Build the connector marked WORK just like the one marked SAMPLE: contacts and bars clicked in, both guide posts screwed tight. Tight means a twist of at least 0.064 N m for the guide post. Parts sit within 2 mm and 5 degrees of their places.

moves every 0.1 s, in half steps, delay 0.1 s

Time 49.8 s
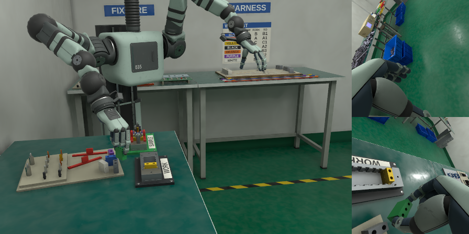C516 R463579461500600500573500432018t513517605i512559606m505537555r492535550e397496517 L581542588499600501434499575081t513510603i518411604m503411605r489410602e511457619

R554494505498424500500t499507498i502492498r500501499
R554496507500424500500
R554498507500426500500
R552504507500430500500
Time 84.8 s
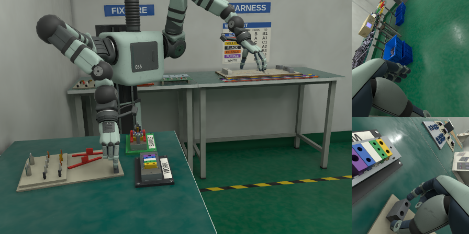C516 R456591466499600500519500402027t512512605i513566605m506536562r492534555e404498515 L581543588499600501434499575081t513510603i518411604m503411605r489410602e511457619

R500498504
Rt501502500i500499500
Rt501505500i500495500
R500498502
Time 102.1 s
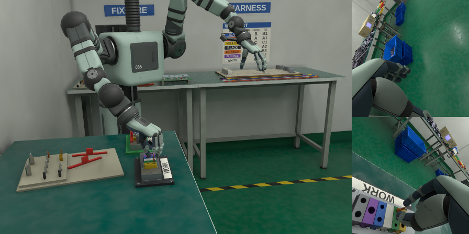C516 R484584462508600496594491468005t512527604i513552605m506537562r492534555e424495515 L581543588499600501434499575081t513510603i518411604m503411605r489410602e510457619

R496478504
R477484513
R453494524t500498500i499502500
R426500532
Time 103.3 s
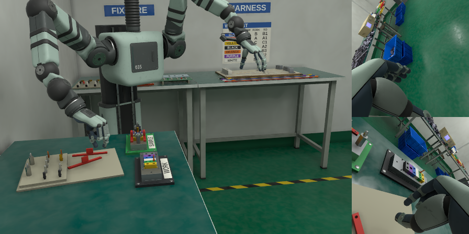C516 R440583480508600496594491468008t512525604i513553605m506537562r492534555e394483525 L581543588499600501434499575081t513510603i518411604m503411605r489410602e511457619

R399502545e501484512
R402502541e514490501
R410504539e515500491
R422506534e500508492
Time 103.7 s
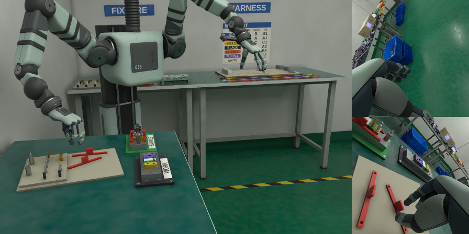C516 R419583489508600496595491469008t512525604i513553605m506537562r492534555e392480529 L581542588499600501434499575081t513510603i518411604m503411605r489410602e511457619

R438512527e486514497
R459516520e482516499
R477516513500500502500e486514497
hold
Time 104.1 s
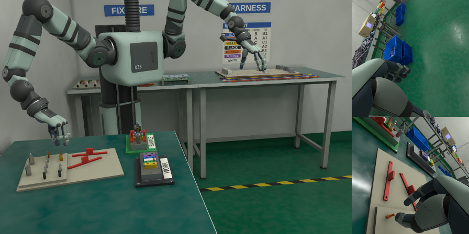C516 R407586494508600496595491469008t512525604i513553605m506537562r492534555e391482528 L581542588499600501434499575081t513510603i518411604m503411605r489410602e511457619

R500502502
hold
hold
R498510502
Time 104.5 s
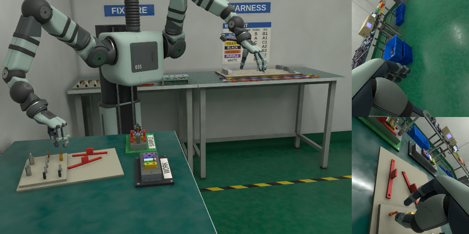C516 R407587494507600497595492469008t512525604i513553605m506537562r492534555e390483527 L581543588499600501434499575081t513510603i518411604m503411605r489410602e511457619

R498520502
R500522502
R500518502
hold
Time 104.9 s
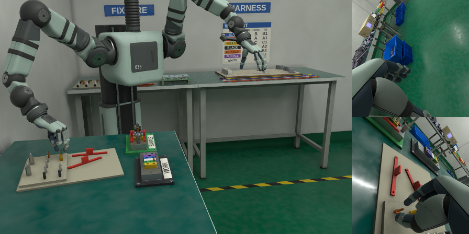C516 R407592494507600497595492469008t512525604i513553605m506537562r492534555e388486526 L581542588499600501434499575081t513510603i518411604m503411605r489410602e511457618

hold
hold
Rt500503500i500498500
Rt500505500i500496500
hold
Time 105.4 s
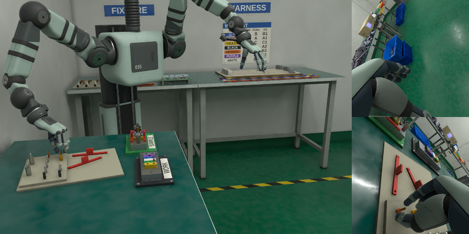C516 R407592494507600497595492469005t512527604i513552605m506537562r492534555e388486526 L581543588499600501434499575081t513510603i518411604m503411605r489410602e511457619

Rt500504500i500496500
Rt500501500i500499500
Rt501504499i501496499m500500499r500500499
Rt500501500i500499500m499500500r500500501
Rr500500501
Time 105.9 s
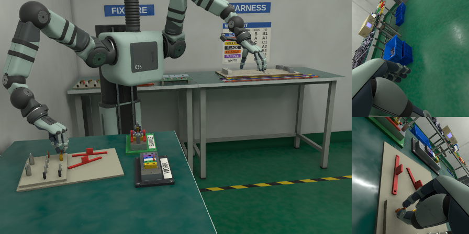C516 R407592494507600497595492469000t512530604i513548605m506537562r492534555e388486526 L581543588499600501434499575081t513510603i518411604m503411605r489410602e511457619

Rt500503499i500497499m500500499r500500499
Rt500500501i500500501m500500501r500500499
Rt500501500i500499500m500499500
Rt500503499i500497499m500500499r500500499
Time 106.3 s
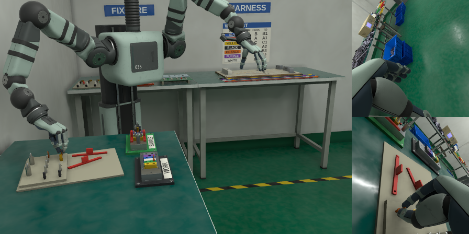C516 R407592494507600497595492469000t513532604i514547605m505537562r492534555e388486526 L581543588499600501434499575081t513510603i518411604m503411605r489410602e511457619

Rt501506498i501494498m500500497r500500498
Ri501496499
Rm500500497r500500498
Rt500504499m500500497r500500498
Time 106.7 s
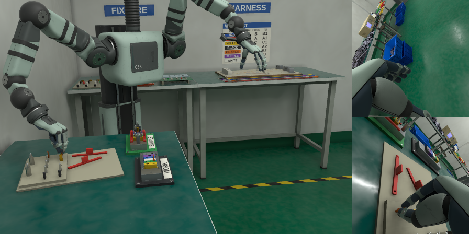C516 R407592494507600497595492469000t513533604i514546605m505537560r492534553e388486526 L581542588499600501434499575081t513510603i518411604m503411605r489410602e511457619

hold
Rr500501498
hold
hold
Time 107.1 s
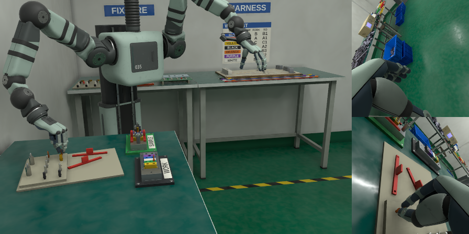C516 R407592494507600497595492469000t512533604i514546605m505537557r492535550e388486526 L581543588499600501434499575081t513510603i518411604m503411605r489410602e511457619

R500494504t501503499
R500488504i500497499
R502484502t501502499r500500501
R512480497
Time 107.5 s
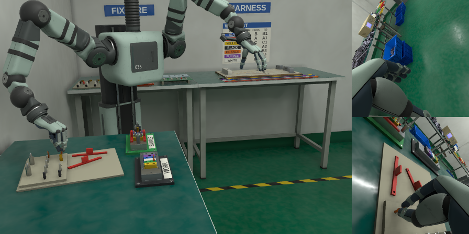C516 R407591494507600496595492469000t513533604i514546605m505537557r492535550e389486526 L581542588499600501434499575081t513510603i518411604m503411605r489410602e511457619

R529478489t500503499i500496499
R551478479t501504499
R576480470
R590482463r500500499
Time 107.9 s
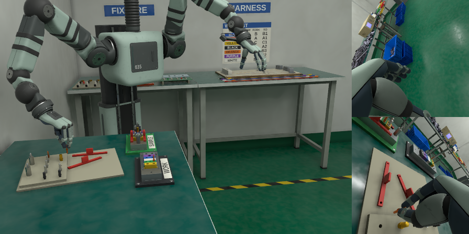C516 R415587490507600497595492469000t513533604i514546605m505537557r492535551e392482526 L581542588500600501434499575081t513510603i518411604m503411605r489410602e511457619

R594484459t500503500i500497499
R594486459t500502500i500498499r500499500
R596486459i500499499m500500501r500500501
R596486459t500502499m500500502r500500502
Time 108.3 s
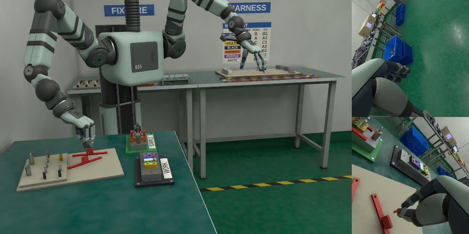C516 R435584481507600497595492469000t513532605i514546605m505537557r492534550e402481524 L581543588499600501434499575081t513510603i518411604m503411605r489410602e511457618

R596486459i500499500r500500502
R596486459t500501500i500499500m500500502
R596486459t500502499i500497499
R592486461500498498500
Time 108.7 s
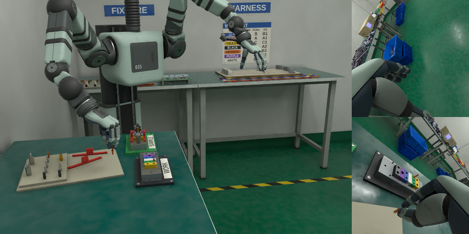C516 R456581472507600497595492469000t513533604i514547605m505537559r492534552e412482521 L581543588500600501434499575081t513510603i518411604m503411605r489410602e511457619

R588486465m500500499
R578490468t500503499
R564496473t501505499i501496499r500500499
R545504480m500500499
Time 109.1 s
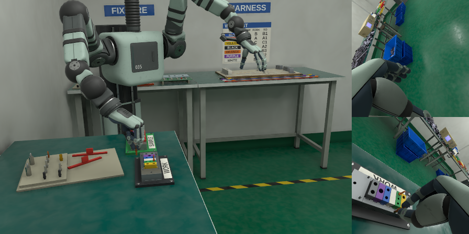C516 R475579463508600497595491469000t513533604i514546605m505537559r492534552e424488517 L581543588499600501434499575081t513510603i518411604m503411605r489410602e510457619

R529510489m500500498r500500498
R514510497
R504504500t500503499i500497499m500500499
R500500502t500502499i500498499m500500501
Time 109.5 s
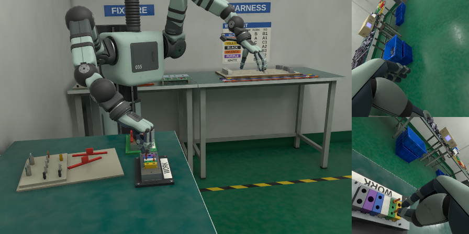C516 R479581461508600497595491469000t513533604i514546605m505537557r492534551e427491516 L581543588499600501434499575081t513510603i518411604m503411605r489410602e510457619

Rt500501500r500500501
Rm500500502r500500502
R498500502
R498502502t501503499
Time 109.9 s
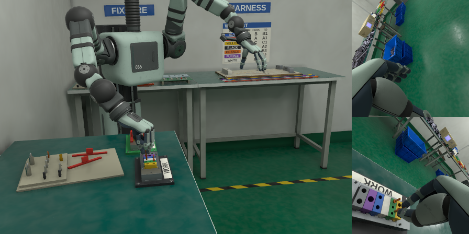C516 R479581461508600497595491469000t512532605i514546605m505537559r492534552e427492516 L581542588499600501434499575081t513510603i518411604m503411605r489410602e510457619

R498504502
R500504502t501502499i500499500
R500504502
R500504502t500502499i500497499
